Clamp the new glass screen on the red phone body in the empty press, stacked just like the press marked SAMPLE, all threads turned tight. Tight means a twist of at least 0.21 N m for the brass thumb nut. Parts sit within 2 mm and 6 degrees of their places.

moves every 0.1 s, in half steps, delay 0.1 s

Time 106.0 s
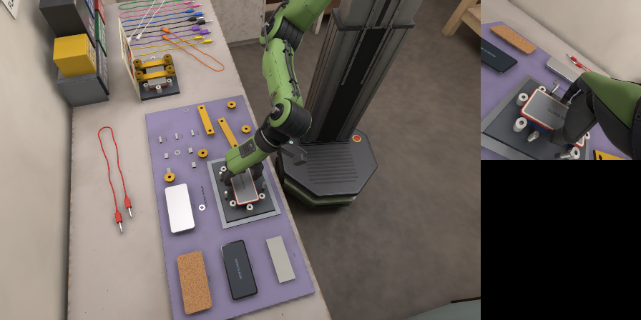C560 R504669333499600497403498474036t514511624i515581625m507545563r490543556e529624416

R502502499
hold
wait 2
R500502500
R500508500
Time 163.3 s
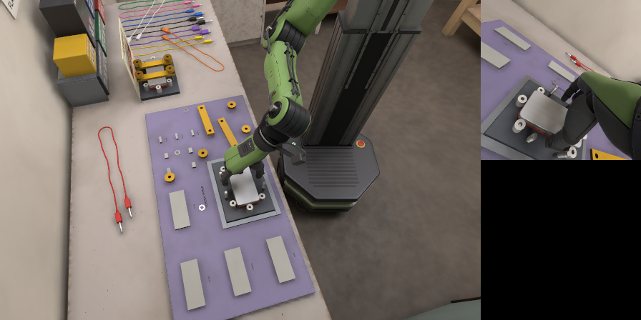C560 R504666333501600499403501476049t514503624i515590626m507543574r490541566e531625414

R500450500499506503500
R501466502501504502500
hold
hold
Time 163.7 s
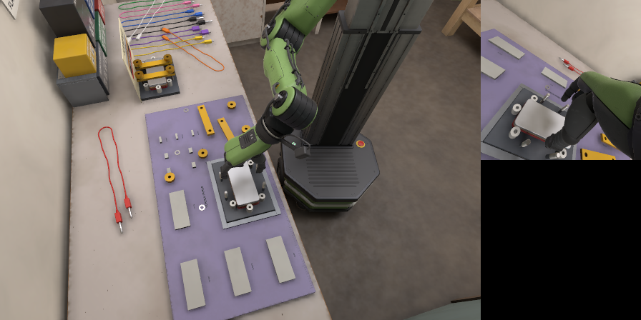C560 R504659333500600500402499479049t514503624i515590626m507543574r490541566e530624412

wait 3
Rt501499500i500503500
Rt501494500i500508500
Rt500489500i500512499
Rt500487499i500512498
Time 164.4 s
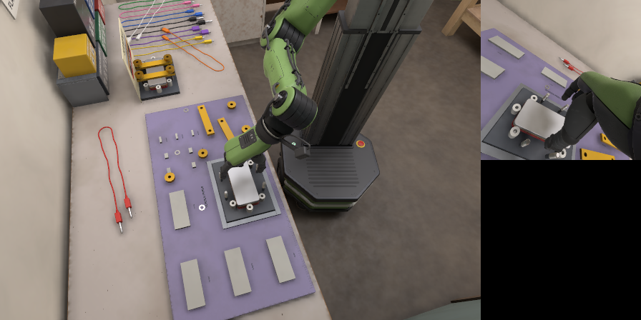C560 R504659333500600500402500479055t515499625i515596626m507543574r490541566e530624412

hold
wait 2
Rt500499500
hold
B492500495
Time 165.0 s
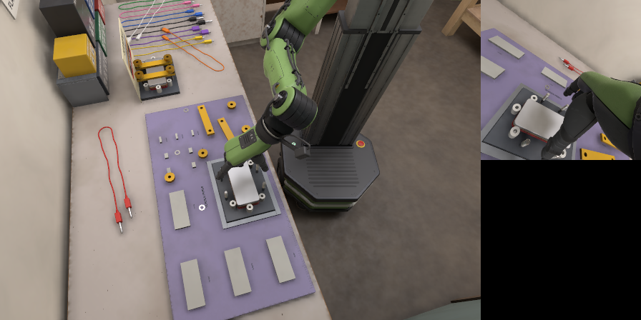C560 R504659333500600500402500479071t515488623i515606624m507543574r490541566e530624412

B479500486
B463501472
R498494511 B451502458
R498496511497502499500 B442503453
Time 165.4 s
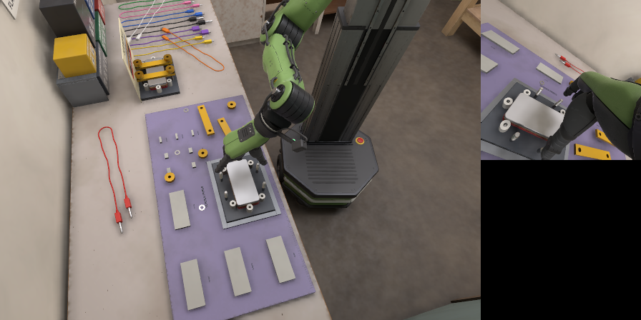C560 R502659342500600501402500481071t515488623i515606624m507543574r490541566e529624421

B439504452
R502500499500500500500 B440504454
B445504459
B454503467
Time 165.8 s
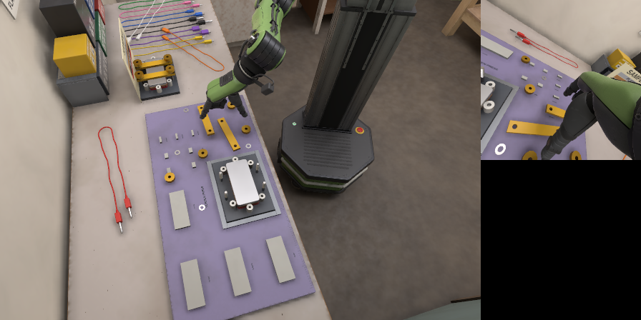C560 R490659383500600500400500494071t515488623i515606624m507543574r490541566e527623457

B468503477
R501500494 B483502489
hold
hold
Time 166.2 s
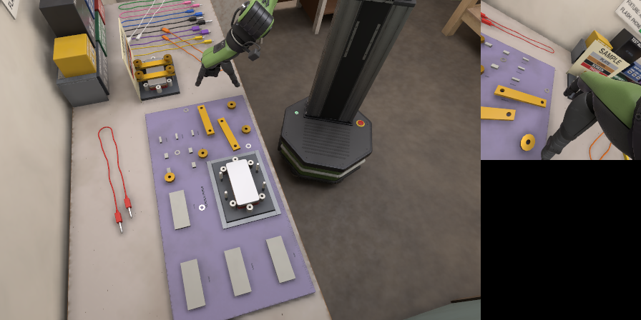C560 R485658408499600499400499501071t515488623i515606624m507543574r490541566e528623479

hold
hold
R501498504
hold
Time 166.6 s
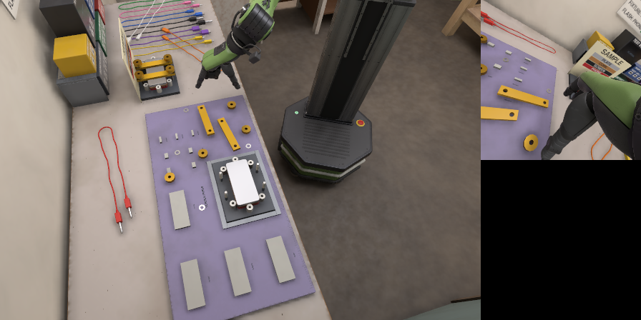C560 R486659406500600500400500501071t515488623i515606624m507543574r490541566e528623478

hold
hold
hold
hold
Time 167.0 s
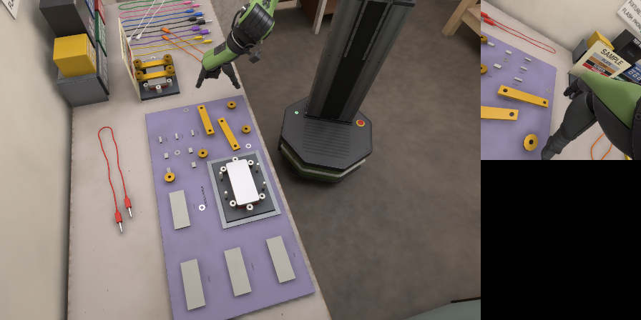C560 R486659406500600500400500501071t515488623i515606624m507543574r490541566e528623478

R498502497500498500500t500507502i500495502 B500500500
R496504491500494500500t500513502i500489502
R491508484500490500500t500513501i500489501
R488514479500488500500t500510500i500488497
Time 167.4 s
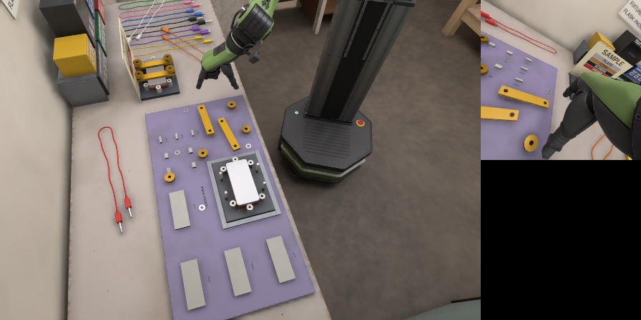C560 R485659405500600500400500499063t515493624i515600625m507543574r490541566e528623478

R483524468500482500500i500490492
R479532459500476500500i501486483
R473540453501472502500t500500497i501489485
R473546453501472502500t500504493i501490490
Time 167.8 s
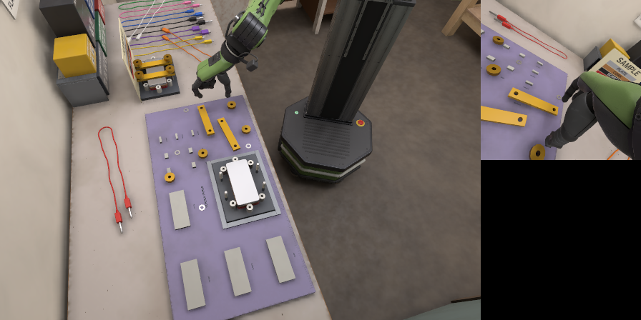C560 R482664399500600500401500487044t515504625i515583617m507543574r490541566e529624474

R477542460498476501500t501510486i501492498
R484532470498482501500t501511484i501495500
R491518484498490501500t501510488i501496500
Rt501509494i500498500
